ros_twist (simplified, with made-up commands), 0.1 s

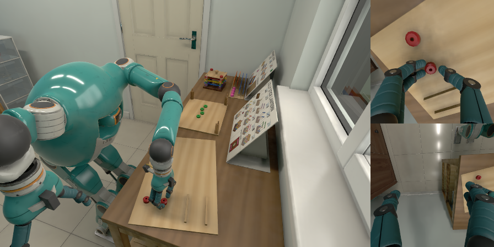R 365 -471 251, 0 0 -100, 0 100 0, 126, tips 0 -75 146, 12 74 147, -12 74 147. L 475 -194 27, 1 0 -100, 31 95 0, 25, tips 0 21 145, 12 -21 147, -12 -21 147. Base. Camera 669 -593 666, -24 78 -57, 95 31 3

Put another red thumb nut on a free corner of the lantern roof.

right_twist: {linear: {x: 0.000, y: 0.000, z: 0.000}, angular: {x: 0.00, y: 0.00, z: 0.00}}
right_gripper: {position: 0.126}
right_thumb: {thumb_x: 0.000, thumb_y: 0.000, thumb_z: 0.000}
right_index: {index_x: 0.000, index_y: 0.000, index_z: 0.000}
right_middle: {middle_x: 0.000, middle_y: 0.000, middle_z: 0.000}
left_twist: {linear: {x: 0.005, y: -0.006, z: -0.009}, angular: {x: 0.00, y: 0.00, z: 0.00}}
left_gripper: {position: 0.017}
left_thumb: {thumb_x: 0.000, thumb_y: -0.025, thumb_z: 0.000}
left_index: {index_x: 0.000, index_y: 0.025, index_z: 0.000}
left_middle: {middle_x: 0.000, middle_y: 0.025, middle_z: 0.000}
cmd_vel: {linear: {x: 0.000, y: 0.000}, angular: {z: 0.00}}
